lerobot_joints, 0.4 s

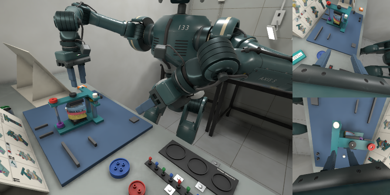R joints 112 40 -110 97 -74 83 131, 478 -187 1030, 0 1 -100, 98 21 0, 34. L joints 73 56 -67 102 115 -70 131, 461 137 1041, 0 -71 -71, -100 0 0, 64. Torso joints 406. Base. Camera 759 342 1249, -72 -52 -46, -60 80 3
{"right_j1.pos": 112.4, "right_j2.pos": 40.1, "right_j3.pos": -110.3, "right_j4.pos": 97.1, "right_j5.pos": -73.7, "right_j6.pos": 82.5, "right_j7.pos": 130.8, "right_grip.pos": 31, "left_j1.pos": 73.1, "left_j2.pos": 55.6, "left_j3.pos": -66.6, "left_j4.pos": 102.2, "left_j5.pos": 115.5, "left_j6.pos": -69.7, "left_j7.pos": 130.8, "left_grip.pos": 58, "t1.pos": 406.3, "forward.pos": 0.0, "left.pos": 0.0, "turn_left.pos": 0.0}

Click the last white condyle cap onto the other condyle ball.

{"right_j1.pos": 107.2, "right_j2.pos": 50.8, "right_j3.pos": -113.4, "right_j4.pos": 93.5, "right_j5.pos": -79.5, "right_j6.pos": 79.5, "right_j7.pos": 117.0, "right_grip.pos": 31, "left_j1.pos": 73.1, "left_j2.pos": 55.6, "left_j3.pos": -66.6, "left_j4.pos": 102.1, "left_j5.pos": 115.5, "left_j6.pos": -69.8, "left_j7.pos": 130.8, "left_grip.pos": 58, "t1.pos": 406.2, "forward.pos": -0.1, "left.pos": -0.2, "turn_left.pos": 0.0}
